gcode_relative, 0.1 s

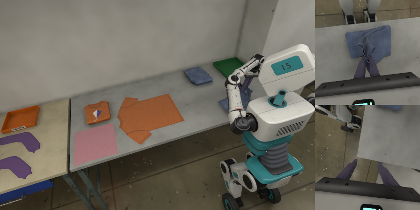R 351 -428 952, 0 0 -100, 100 7 0, 80. L 439 -85 931, 0 21 -98, 0 98 21, 14. Base. Camera -563 867 1936, 72 -17 -67, -29 -95 -8

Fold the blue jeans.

T2 G91 G1 X0.4 Y-3.8 Z-9.4 A-1.7 B-0.1 C0.0 S7.4
